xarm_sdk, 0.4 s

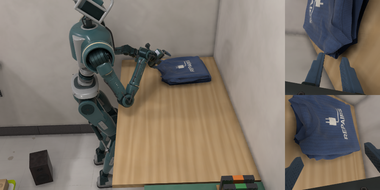R 467 -51 1025, 65 45 -61, 70 -4 71, 110. L 458 215 890, 88 -8 -47, -47 2 -88, 28. Base. Camera -19 -1765 2079, 16 79 -60, 97 -22 -3
right.set_servo_cartesian([467.0, -51.5, 1025.5, 130.6, -20.2, 108.5])
right.set_gripper_position(848)
left.set_servo_cartesian([457.5, 214.5, 890.4, -117.9, -1.1, -94.8])
left.set_gripper_position(220)
base.move(0.0, 0.0, 0.0)

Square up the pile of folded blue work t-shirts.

right.set_servo_cartesian([486.2, -57.3, 1071.8, 135.1, -29.1, 112.3])
left.set_servo_cartesian([457.6, 214.5, 890.1, -117.9, -1.1, -94.8])
